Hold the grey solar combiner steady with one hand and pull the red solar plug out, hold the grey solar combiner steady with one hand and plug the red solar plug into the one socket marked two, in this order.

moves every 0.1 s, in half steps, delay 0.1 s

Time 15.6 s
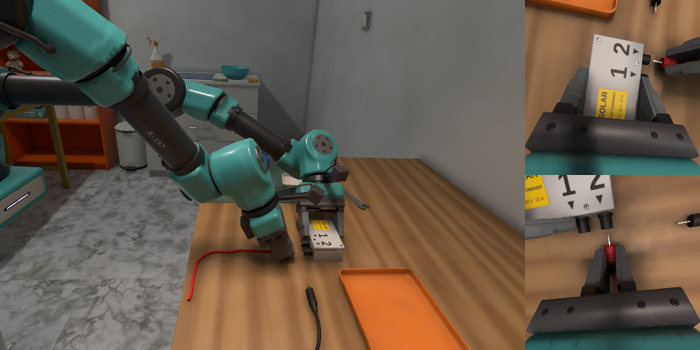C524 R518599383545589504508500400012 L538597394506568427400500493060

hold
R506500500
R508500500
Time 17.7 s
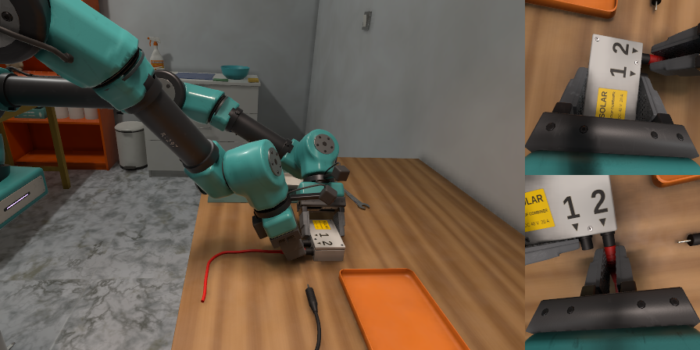C524 R524599384544590503508500400012 L538597394505568427400500494060

hold
hold
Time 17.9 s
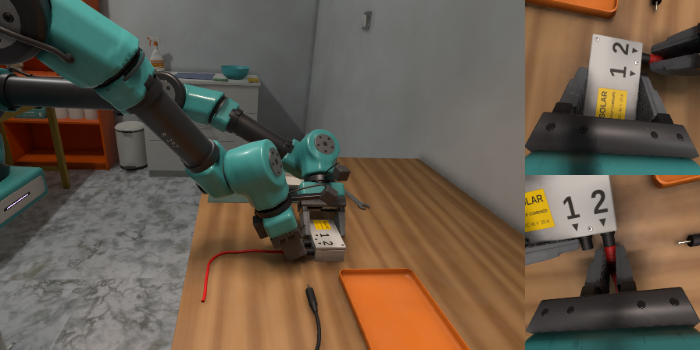C524 R524599384544590503508500400012 L538597394505568427400500494060

R513498499 L479506496500512506500
R507498499500502497500 L484504496500508503500
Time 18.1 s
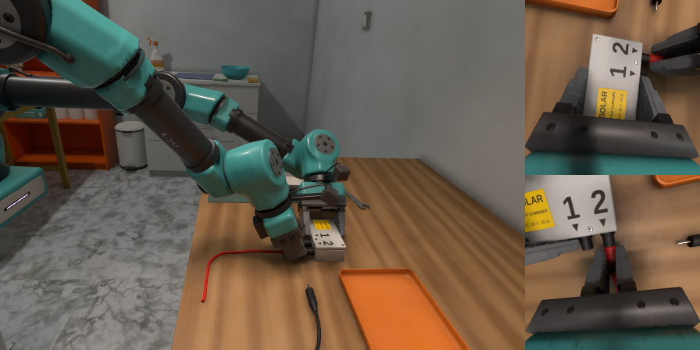C524 R524599384544590503508500400012 L538597394505568427400500494060

R501498499 L492502497501502501500
R496498499501500499500 L497502497500498500500
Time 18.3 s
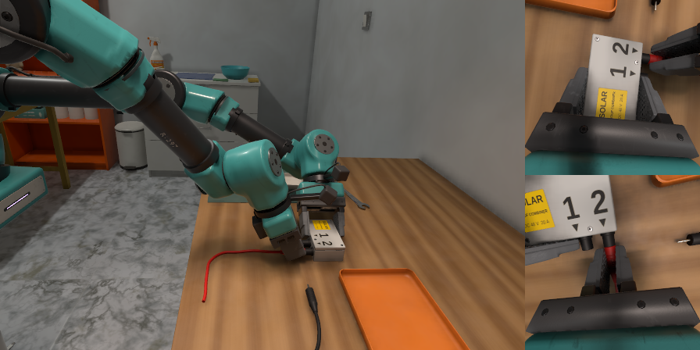C524 R523599383544590503508500400012 L538597394505568427400500494060

R494498500 L501502499500496500500
R494498500500500500500
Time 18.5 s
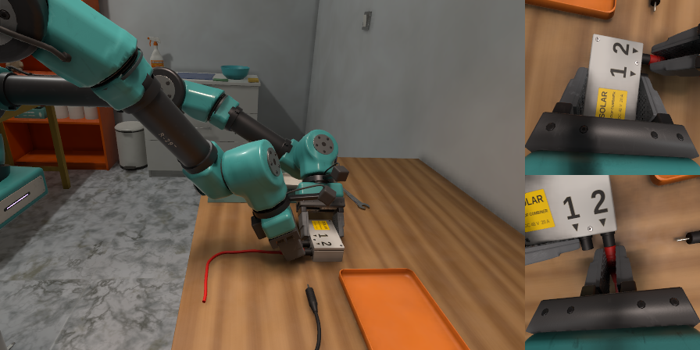C524 R523599383544589504508500400012 L538597394505568427400500493060

L506502500
hold
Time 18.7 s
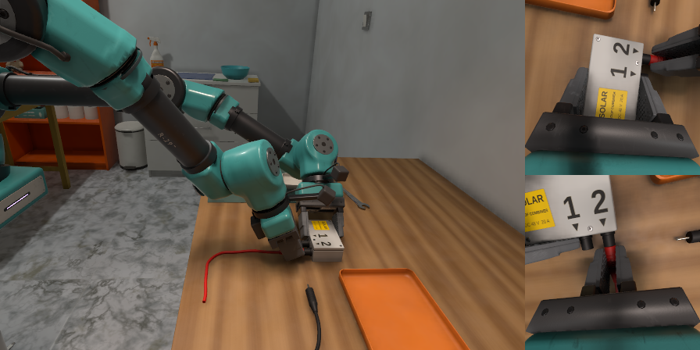C524 R523599383545589503508500400012 L538597394505568427400500493060

R496500501
hold
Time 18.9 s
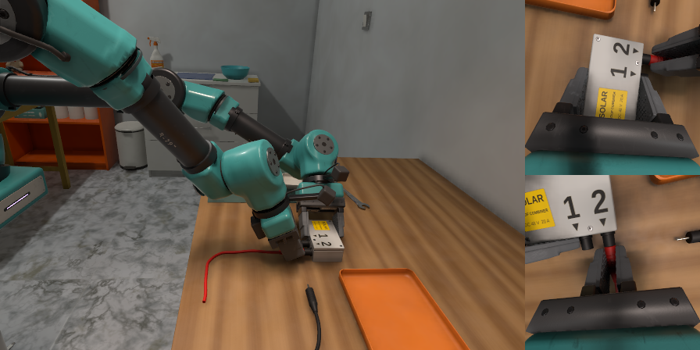C524 R523599383545589503508500400012 L538597394505568427400500493060

R500500500 L500500500500500500500
hold
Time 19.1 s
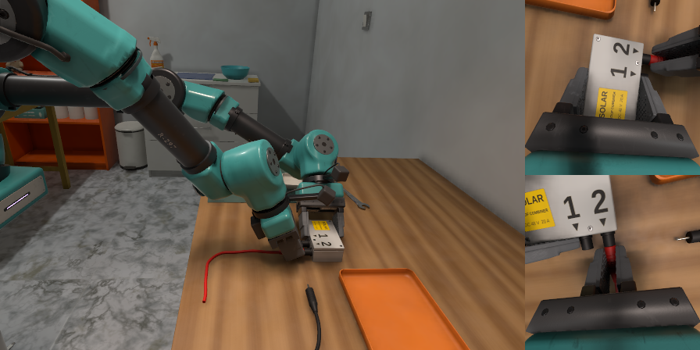C524 R523599383545589503508500400012 L538597394505568427400500493060

hold
hold
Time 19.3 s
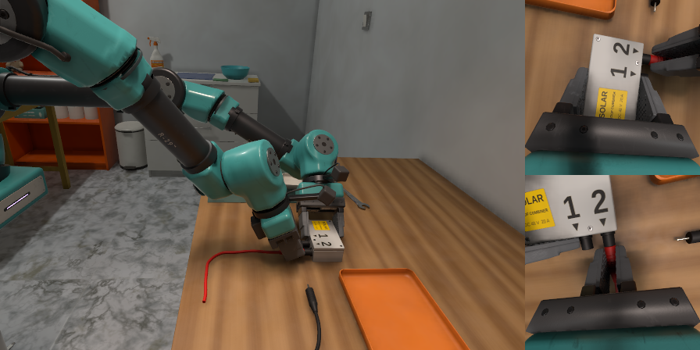C524 R523599383545589503508500400012 L538597394505568427400500493060

R500500500500500500514 L500500500500500500516
hold
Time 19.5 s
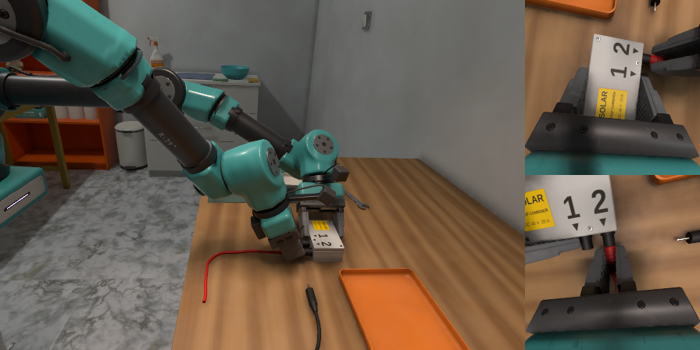C524 R523599383545589503508500400012 L538597394505568427400500493060

hold
hold
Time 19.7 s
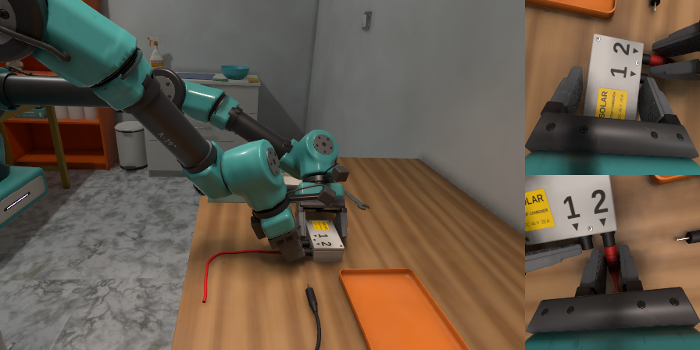C524 R523599383545589503508500400026 L538597394505568427400500493076

hold
R494490500 L501492507501498499500
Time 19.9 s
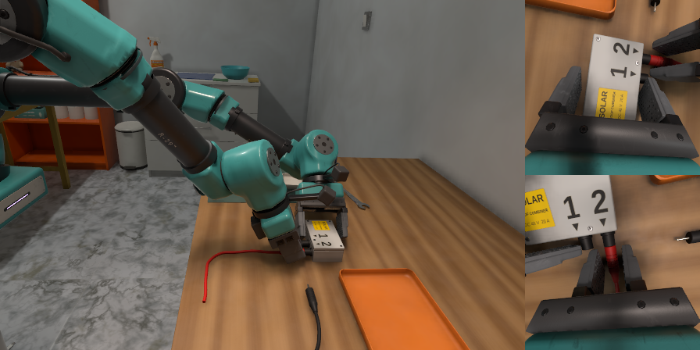C524 R523599383545589503508500400026 L538597394505568427400500493076

R490476498 L503480517504496499500
R483458494 L500460531508498500500
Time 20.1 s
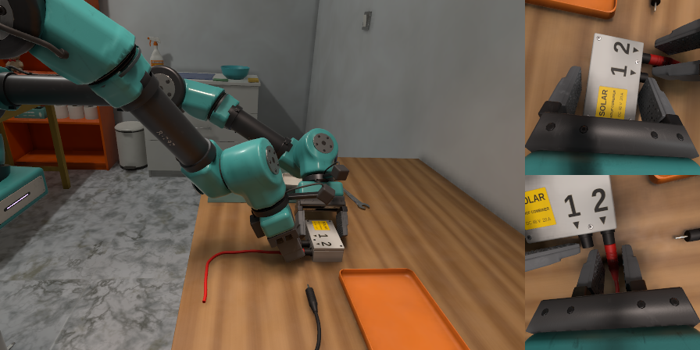C524 R522597383545589503508500400026 L538596395506569428400501492076

R477444488 L497446542510502502500
R468434476 L497428551513502502500
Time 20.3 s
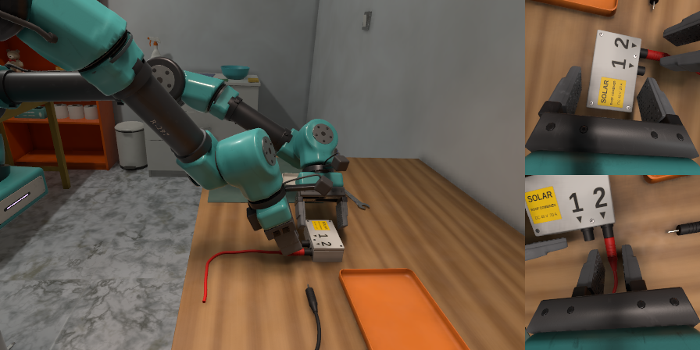C524 R520592382545589503508500400026 L538591398506571430400501492076

R461436466 L497424554514502503500
R464448469 L497432542511502500500
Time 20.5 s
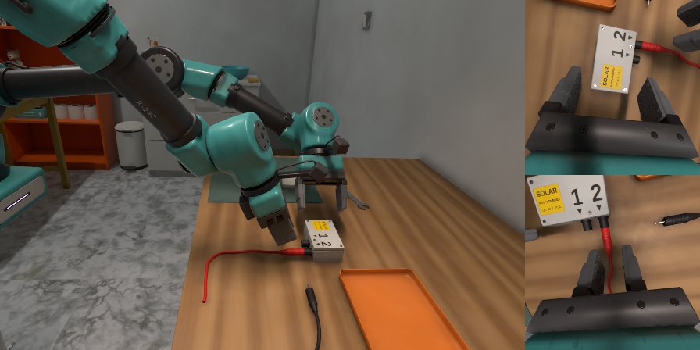C524 R516585379545589503508500400026 L537583404505574433400500493076

R473468479 L498456530507502501500
R485486487 L498478516504500501500
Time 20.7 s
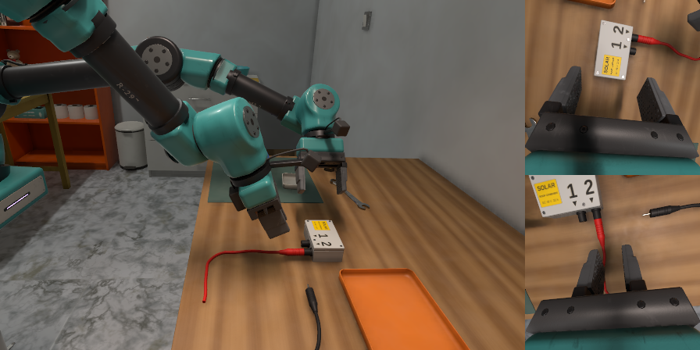C524 R512579376545589503508500400026 L537575409504577436400500494076

hold
R500500500 L500498500
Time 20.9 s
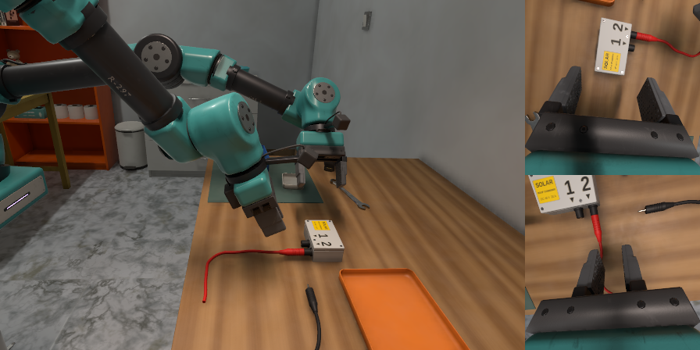C524 R511579375545589503508500400026 L537575410504578437400500493076

hold
hold
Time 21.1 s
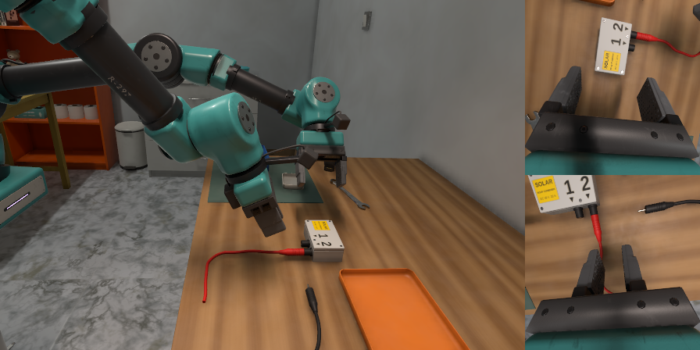C524 R511579375545589503508500400026 L537574410504578437400500493076

hold
hold
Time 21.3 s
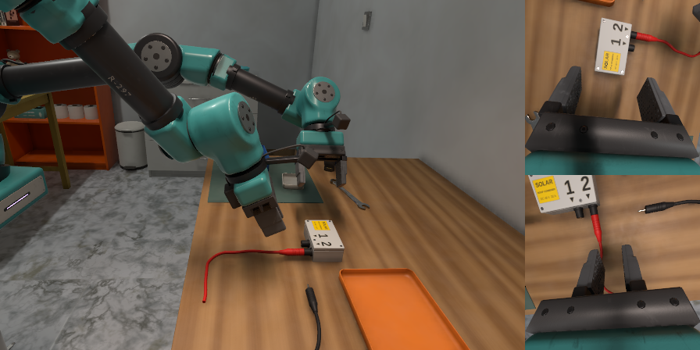C524 R511579375545589503508500400026 L537574410504578437400500493076

hold
hold
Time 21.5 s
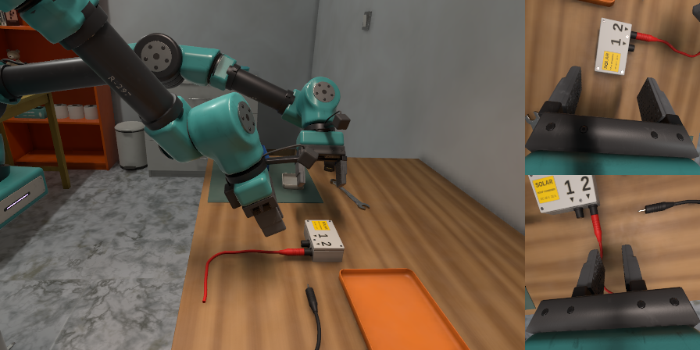C524 R512579375545589503508500400026 L537575410504578437400500493076

hold
hold
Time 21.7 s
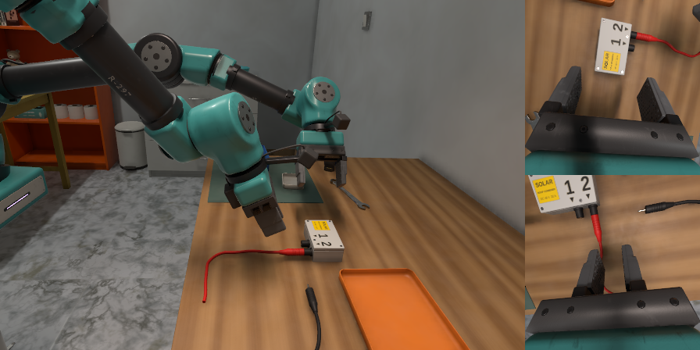C524 R512579375545589503508500400026 L537575410504578437400500493076

hold
hold
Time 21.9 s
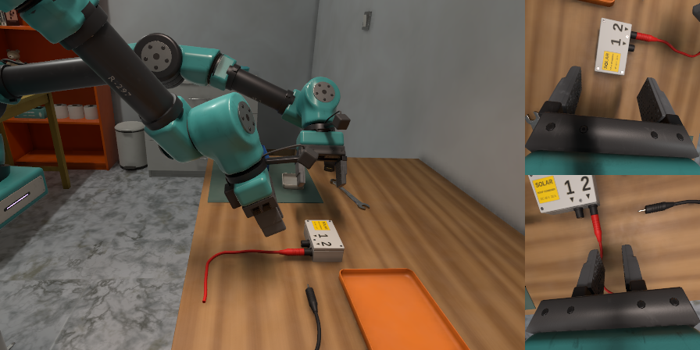C524 R512579375545589503508500400026 L537575410504578437400500493076

done
